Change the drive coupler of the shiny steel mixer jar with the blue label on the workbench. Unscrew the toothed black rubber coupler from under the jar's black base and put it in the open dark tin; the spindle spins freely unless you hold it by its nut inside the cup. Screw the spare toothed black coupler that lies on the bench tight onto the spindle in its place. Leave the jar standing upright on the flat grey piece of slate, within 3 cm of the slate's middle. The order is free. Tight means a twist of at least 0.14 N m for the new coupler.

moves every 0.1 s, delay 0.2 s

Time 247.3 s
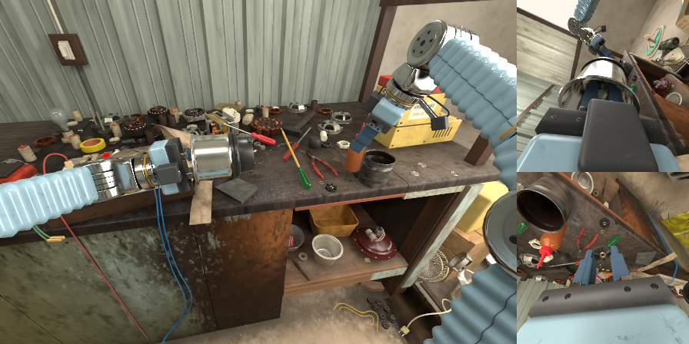C534 R558561373478593529439510422029e567537283 L481551345598491520513598483020e411537257

R521499507502518492500
R521500508501517492500
R520502509500516493500
R520505510498513495500
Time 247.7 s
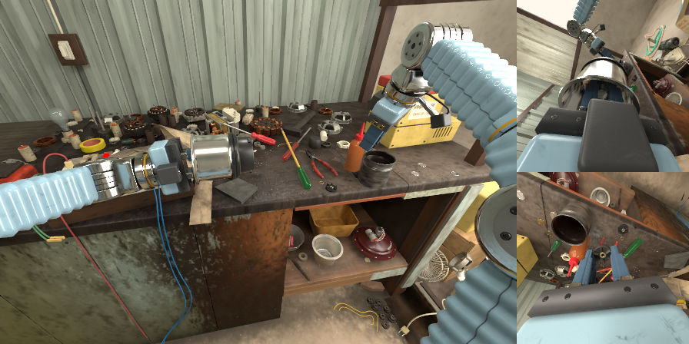C534 R566562376495594532424518438029e567537283 L481551345598491520513598483020e411537257

R519509512494508498500
R519513515491503501500
R518515516490501502500
R516514515490500503500
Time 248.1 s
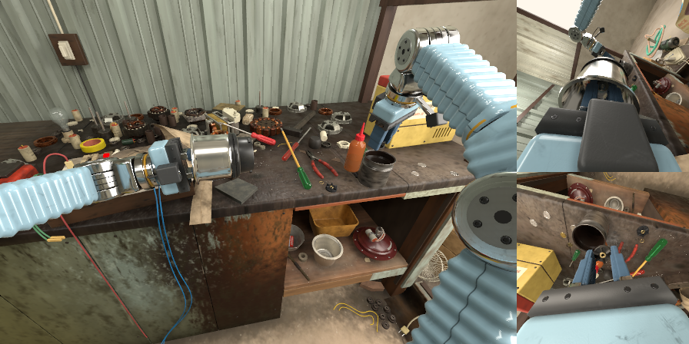C534 R575564381507596528415521452029e565540291 L481551345598491520513598483020e411537257

R513511512492500502500
R509508508494500501500
R504503503
hold
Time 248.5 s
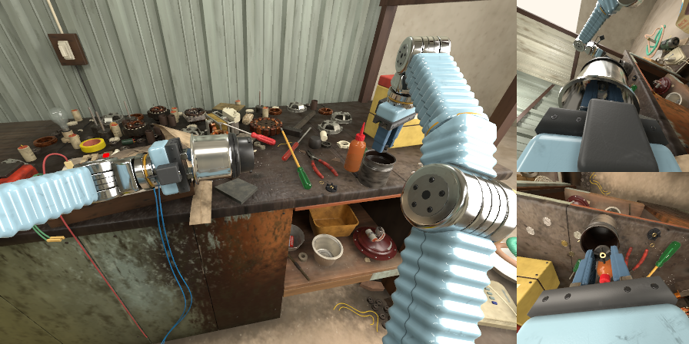C535 R582571387504599514414510450029e564553313 L481552345598491520513598483020e411537256

hold
hold
hold
R500504499499500501500
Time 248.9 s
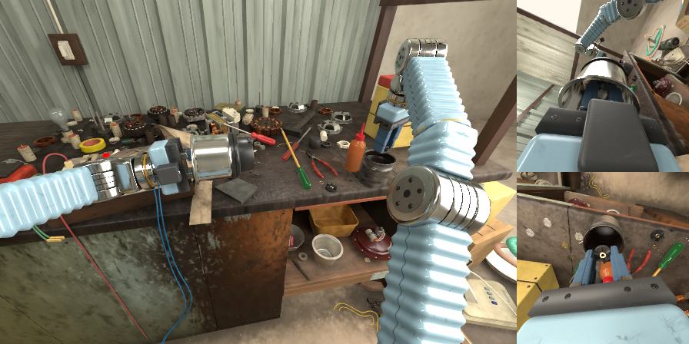C535 R583572388504599512414509450029e564554315 L481551344598491520513598483020e411537256

R500509499498500501500
R501515499497500501500
R501518499496500501500
R500520499496500502500
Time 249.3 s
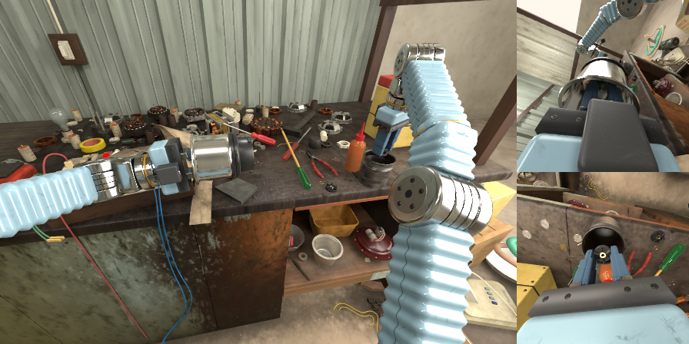C535 R583575388503599510414507450029e564554314 L481551344598491520513598483020e411537256

R500520499496500502500
R500519498496500501500
R499519498497500501500
R499517499498500501500
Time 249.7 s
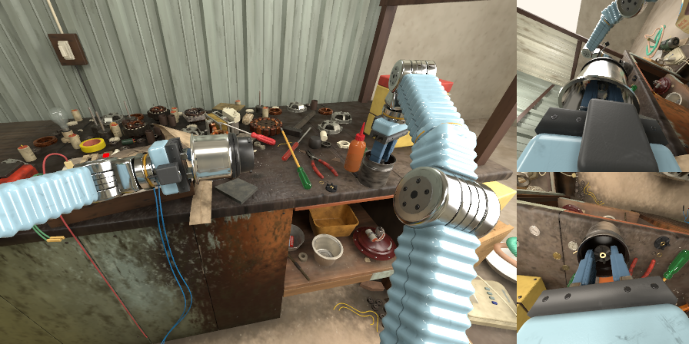C535 R583584388500600504414502449029e566554313 L481551344598491520513598483020e411537256

R499515499
R500513499499500500500
R500511498
R500509499
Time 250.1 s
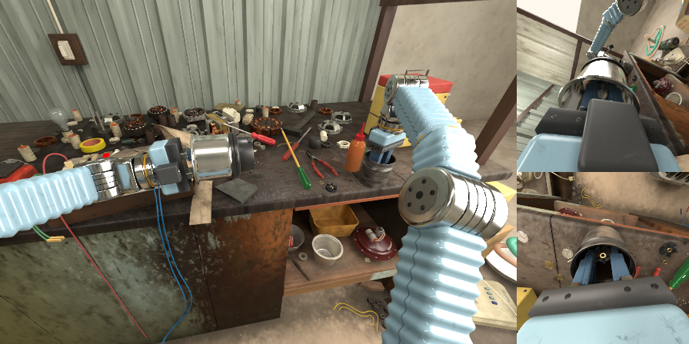C535 R583591388499600501414500449029e567554312 L481551344598491520513598483020e411537256

R500506499
R500502499
hold
hold
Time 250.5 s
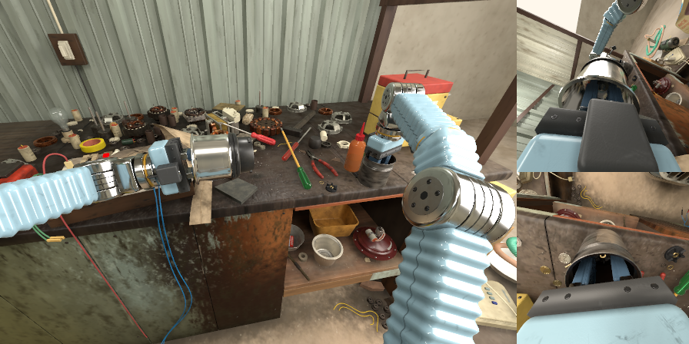C535 R583595388499600500414500449029e568553311 L481551344598491520513598483020e411537256

R499499499500500500515
R499499499500500500504
hold
hold
hold
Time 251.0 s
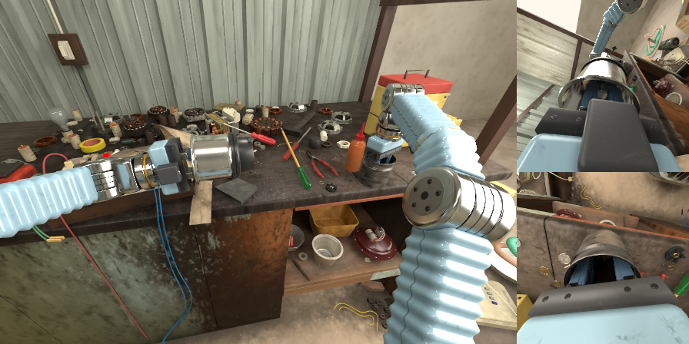C535 R583596388499600500414500449033e568553311 L481551344598491520513598483020e411537256

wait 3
R500493499
R500486499500500500496
R499478499501500500500
R499472499502500499500
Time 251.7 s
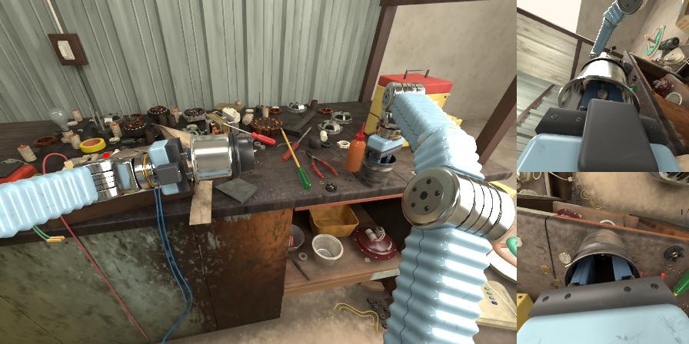C535 R583593388499600500414500449029e567553312 L481551344598491520513598483020e411537256

R500467499504500498500
R499465499506500498500
R494467497506497498500
R488472494506494498500
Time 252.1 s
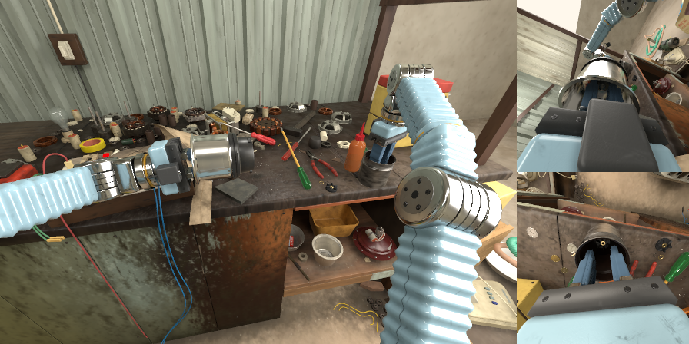C535 R583583388501600504414503449029e566554313 L481551344598491520513598483020e411537256

R479481490505489498500
R471487487503484498500
R467491486502482498500
R468494486502482498503
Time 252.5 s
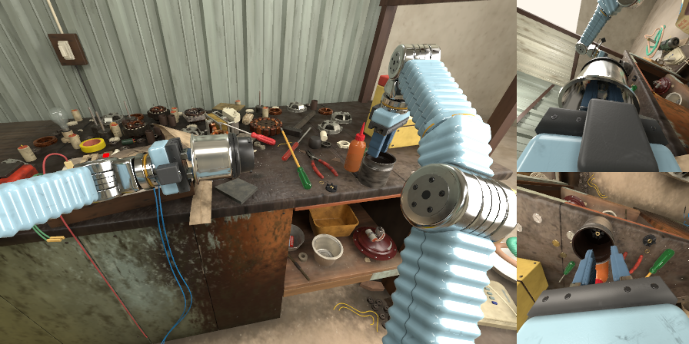C535 R575573385503599513423510438029e564547305 L481551344598491520513598483020e411537256

R472497488501481498500
R477501491500481498505
R484505494498482499500
R486506495497482499500
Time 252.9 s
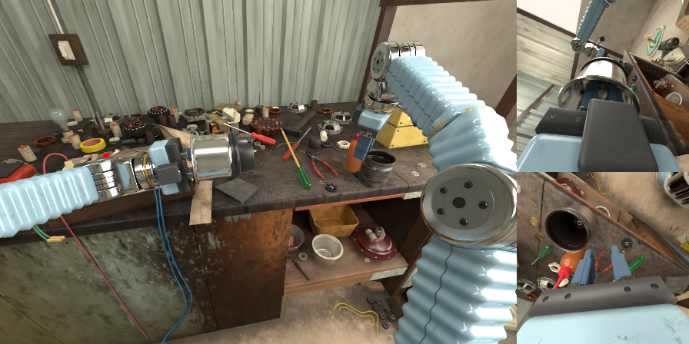C534 R564572381502599515440513421035e563542298 L481551345598491520513598483020e411537257

R487508495497481499500
R487508495497481499505
R488507495497481499500
R488507496497482499500
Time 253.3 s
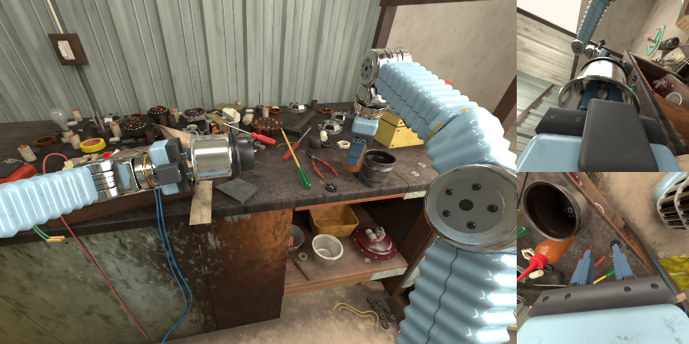C535 R559576379501599511463511408040e563542296 L481551345598491520513598483020e411537256

R487508495497482499500
R487509495497482499500
R489513496496482500500
R490517497495483500505
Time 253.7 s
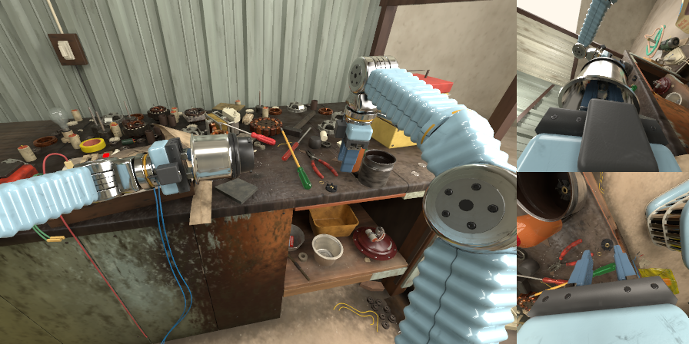C535 R553580377500600507492506401040e562542297 L481551345598491520513598483020e411537256

R493518497496487500500
R495514498497491500497
R498508498498495500500
hold
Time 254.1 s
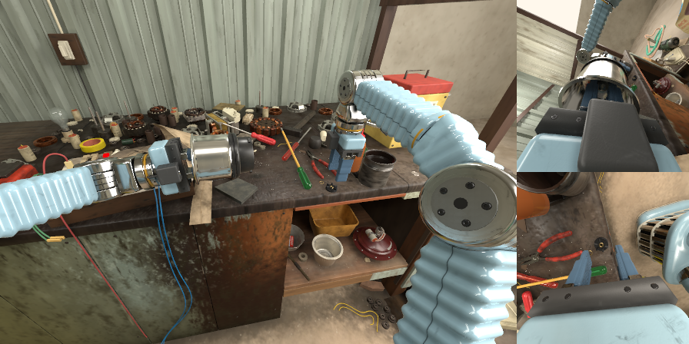C535 R550587377499600500511500401042e562542298 L481551344598491520513598483020e411537256

hold
hold
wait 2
R499505501500499500497
R499512502500498500500
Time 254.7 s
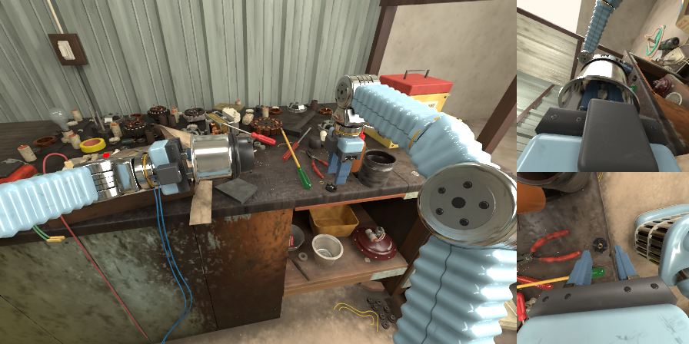C535 R550588377499600499513500401042e562543299 L481551345598491520513598483020e411537256

R499517503500497500500
R499518503501497500500
R499515501
R500509499
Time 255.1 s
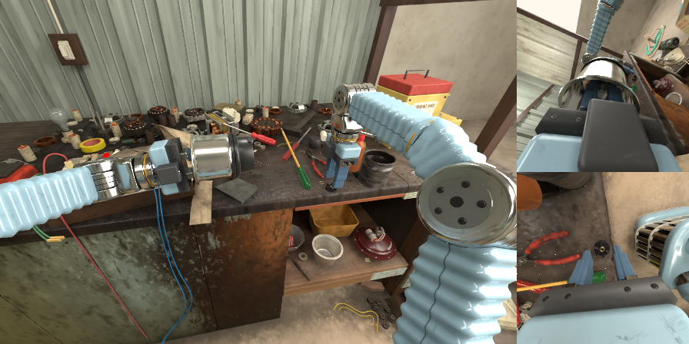C535 R549595378499600500517500401039e563543299 L481551345598491520513598483020e411537256

R500503499500500500500
R500500499500500500503
hold
R500498499500500500497
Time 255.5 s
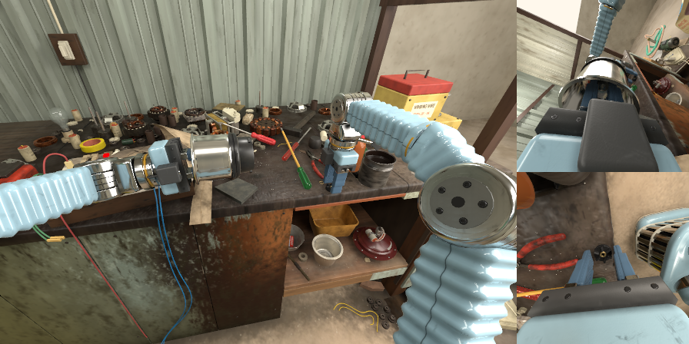C535 R549598378499600500517500401039e563543299 L481551345598491520513598483020e411537256

hold
hold
R500498499500500500497
hold
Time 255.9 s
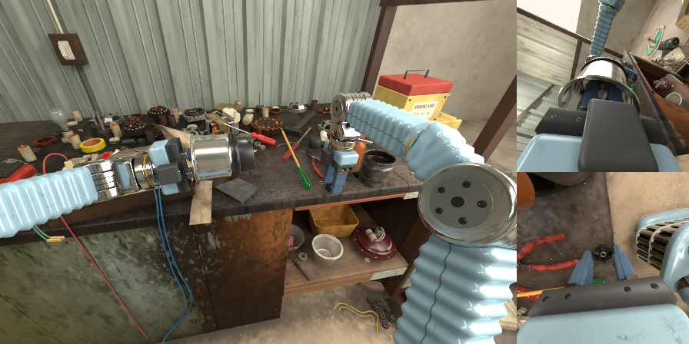C535 R549598378499600500517500401039e563543299 L481551345598491520513598483020e411537256

R500499499500500500497
hold
R499498499500500500497
hold
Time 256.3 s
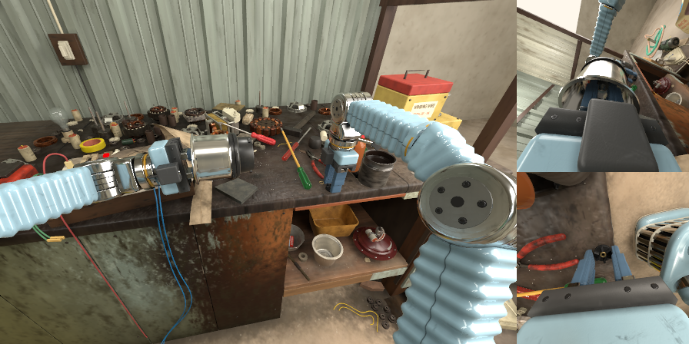C535 R549598378499600499517500401033e563543299 L481551345598491520513598483020e411537256

R500498499500500500497
hold
hold
hold
hold
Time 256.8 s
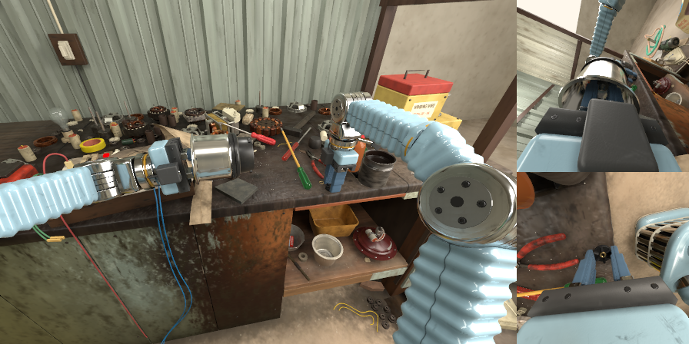C535 R549598378499600499517499401030e563543299 L481551345598491520513598483020e411537256

hold
R500500499
R500502499
R500503500
R500504500
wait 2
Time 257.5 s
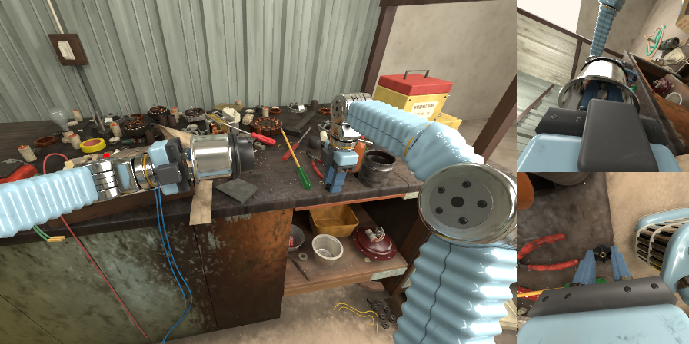C534 R549598378499600500517500401030e563543300 L481551344598491520513598483020e411537257

R500503499500500500490
R500503499500500500490
R500503499500500500490
hold
hold
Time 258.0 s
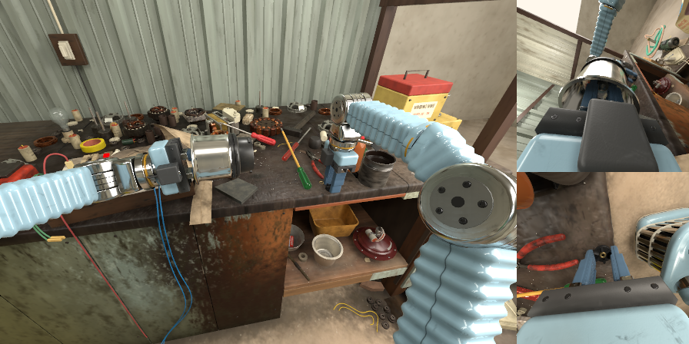C534 R549598378499600500517500401029e563543300 L481552345598491520513598483020e411537257

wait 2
R500499499
R499495499
R497487498500498503500
R495480496500496506500
R492478492499493511500
R488478490499490514500
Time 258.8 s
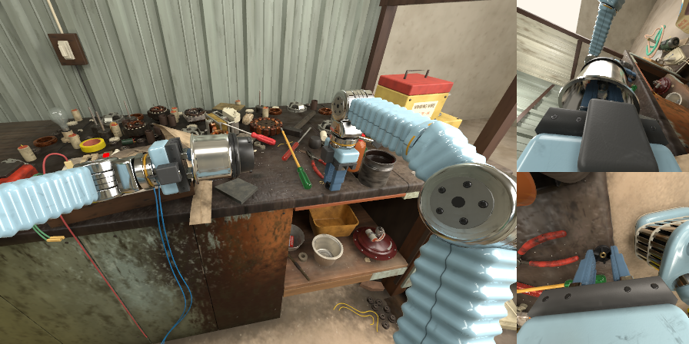C535 R548595378496600499519500402029e563543299 L481551344598491520513598483020e411537256

R486478489499489517500
R485479489500489517500
R485479489500489518500
R485479488501489518500
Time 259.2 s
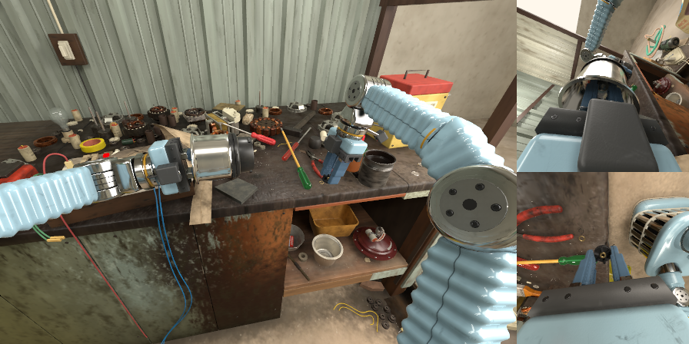C534 R543586374474596496533505406029e566543297 L481551345598491520513598483020e411537256

R486479488501490518500
R486478488502490518500
R485479488502490518500
R483480487503490518500
